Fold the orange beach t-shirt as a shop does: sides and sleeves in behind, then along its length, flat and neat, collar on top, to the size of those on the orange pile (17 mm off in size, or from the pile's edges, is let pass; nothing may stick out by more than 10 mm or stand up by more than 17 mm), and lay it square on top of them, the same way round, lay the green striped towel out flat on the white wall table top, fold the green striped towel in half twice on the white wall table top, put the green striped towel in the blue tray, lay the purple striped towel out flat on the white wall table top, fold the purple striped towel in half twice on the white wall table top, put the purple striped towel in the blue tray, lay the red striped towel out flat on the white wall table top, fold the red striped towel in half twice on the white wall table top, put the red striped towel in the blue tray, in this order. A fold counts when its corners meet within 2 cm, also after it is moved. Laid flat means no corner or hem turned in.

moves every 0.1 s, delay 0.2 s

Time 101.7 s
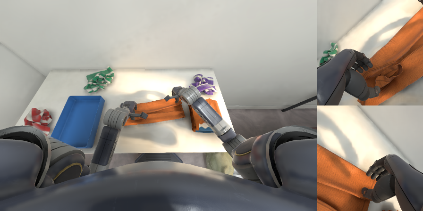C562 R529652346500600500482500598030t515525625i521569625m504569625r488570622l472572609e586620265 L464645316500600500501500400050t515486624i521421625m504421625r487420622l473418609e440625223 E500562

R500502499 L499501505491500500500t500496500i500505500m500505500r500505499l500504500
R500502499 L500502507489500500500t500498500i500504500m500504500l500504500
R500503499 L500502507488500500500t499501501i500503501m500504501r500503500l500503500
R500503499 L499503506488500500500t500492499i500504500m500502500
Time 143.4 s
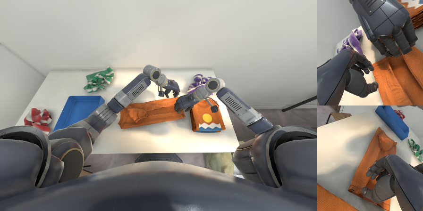C562 R538646321500600500401500483028t515526624i521568625m504568625r488569621l473571609e610600268 L522644347500600500402500482028t515475624i521432625m504432625r487431622l472430609e439611296 E500562

R499506499 L513507500
R499507499 L513508500e507496505
R500508499 L511510499
R500509499 L509511499
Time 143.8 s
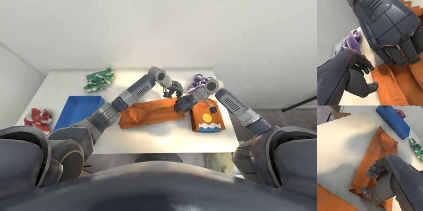C562 R538649321500600500402500483028t515526624i521568625m504568625r488569621l473571609e609601268 L528647347500600500402500482028t515475624i521432625m504432625r487431622l472430609e442610298 E500562

R500509499 L508511499
R499509499e500500501 L507512499
R499510499 L505514499
R500511499 L502515499
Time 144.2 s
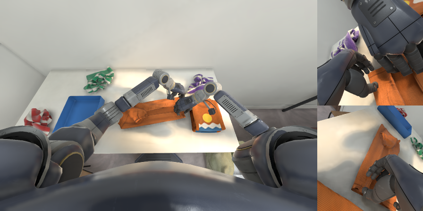C562 R538653321500600500401500483028t515526624i521568625m504568625r488569621l473571609e608602267 L533652347500600500402500482028t515475624i521432625m504432625r487431622l472430609e445609299 E500562

R500512499 L500513499
R499510499 L499509499
R499507499 L499506499
hold
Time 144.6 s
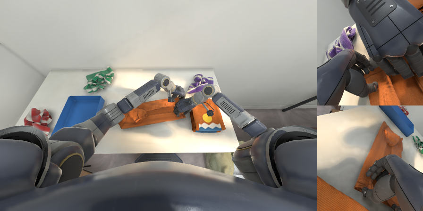C562 R538658321500600500401500483028t515526624i521568625m504568625r488569621l473571609e607603266 L534658347500600500402500482028t515475624i521432625m504432625r487431622l472430609e447610298 E500562

L499502499500501500500
R500501500500500499500m500501501
Ri500501500 L499501499
R499501499t500503501i500497501m500497501r500496500l500496500 L498501499t500495500i500504500m500503500r500505500l500504500
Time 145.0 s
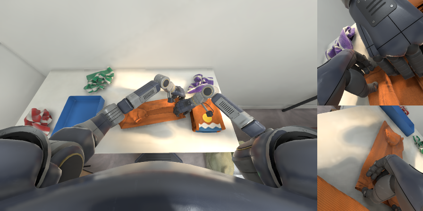C562 R538659321499600500401499483027t515525624i521567625m504568625r488569621l473571609e607604266 L534659348500600500401500483028t515475624i521432625m504432625r487431622l472430609e447611298 E500562

R497502499t500504500i500496500m500496500l500495500 L497502498m500504500l500505500
R496502499t500505500i500495500m500496500r500496500l500495500 L495502498t500495500i500505500m500504500r500506500l500505500
R495502499t500505500i500494500m500496500r500496500l500495500 L494502498t500495500i500505500m500504501r500506500l500505500
R494502498m500496501r500496500l500495500 L493502498t500495500i500505500m500504501r500506500l500505500
